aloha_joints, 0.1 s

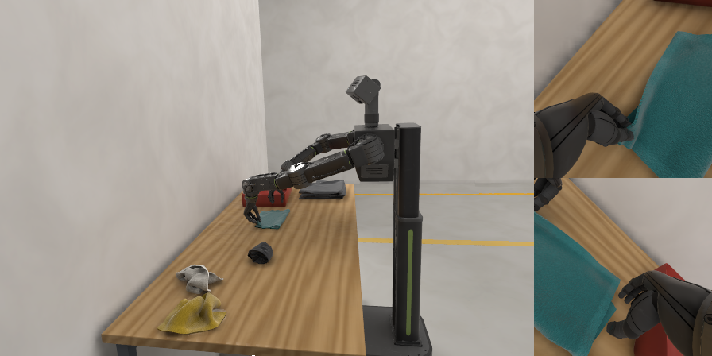R joints 78 49 -102 100 48 -56 69, 550 -213 66, -12 1 -99, 99 -3 -12, 41, tips 12 13 105, 18 66 105, 3 66 105, -10 66 102, -23 68 92. L joints 70 4 -79 35 76 -69 16, 606 36 39, -51 0 -86, -82 28 49, 0, tips 13 -33 106, 19 -45 106, 4 -43 107, -10 -39 102, -23 -40 92. Torso joints 748. Base. Camera 162 1840 676, 20 -95 -22, -98 -20 -6
[1.213, 0.063, -1.383, 0.617, 1.333, -1.211, 0.288, 0.00, 0.013, -0.033, 0.106, 0.019, -0.045, 0.106, 0.004, -0.043, 0.107, -0.010, -0.039, 0.102, -0.023, -0.040, 0.092, 1.358, 0.864, -1.774, 1.747, 0.838, -0.981, 1.199, 0.50, 0.012, 0.013, 0.105, 0.018, 0.066, 0.105, 0.003, 0.066, 0.105, -0.010, 0.066, 0.102, -0.023, 0.068, 0.092, 0.748, 0.000, 0.000, 0.000]

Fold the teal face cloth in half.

[1.214, 0.063, -1.383, 0.616, 1.333, -1.211, 0.288, 0.00, 0.015, -0.053, 0.098, 0.017, -0.034, 0.102, 0.004, -0.036, 0.104, -0.010, -0.039, 0.102, -0.023, -0.040, 0.092, 1.312, 0.929, -1.762, 1.874, 0.573, -0.971, 1.358, 0.54, 0.012, 0.011, 0.105, 0.018, 0.067, 0.105, 0.003, 0.067, 0.105, -0.010, 0.067, 0.102, -0.023, 0.069, 0.092, 0.748, 0.000, 0.000, 0.000]
